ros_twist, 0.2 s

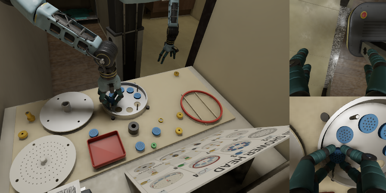R 315 -335 837, 1 0 -100, 28 96 0, 7, tips 20 -11 131, 19 12 131, -19 11 131, -19 -12 131. L 0 310 640, 0 0 -100, 0 -100 0, 112, tips 19 66 131, 19 -66 131, -19 -66 131, -19 66 131. Base. Camera 743 -527 1358, -52 45 -73, 59 80 8

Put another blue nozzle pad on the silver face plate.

right_twist: {linear: {x: 0.000, y: 0.001, z: -0.018}, angular: {x: 0.00, y: 0.00, z: 0.00}}
right_gripper: {position: 0.006}
right_thumb: {thumb_x: 0.000, thumb_y: 0.000, thumb_z: 0.000}
right_index: {index_x: 0.000, index_y: 0.000, index_z: 0.000}
right_middle: {middle_x: 0.000, middle_y: 0.000, middle_z: 0.000}
right_ring: {ring_x: 0.000, ring_y: 0.000, ring_z: 0.000}
left_twist: {linear: {x: 0.000, y: 0.000, z: 0.000}, angular: {x: 0.00, y: 0.00, z: 0.00}}
left_gripper: {position: 0.112}
left_thumb: {thumb_x: 0.000, thumb_y: 0.000, thumb_z: 0.000}
left_index: {index_x: 0.000, index_y: 0.000, index_z: 0.000}
left_middle: {middle_x: 0.000, middle_y: 0.000, middle_z: 0.000}
left_ring: {ring_x: 0.000, ring_y: 0.000, ring_z: 0.000}
cmd_vel: {linear: {x: 0.000, y: 0.000}, angular: {z: 0.00}}
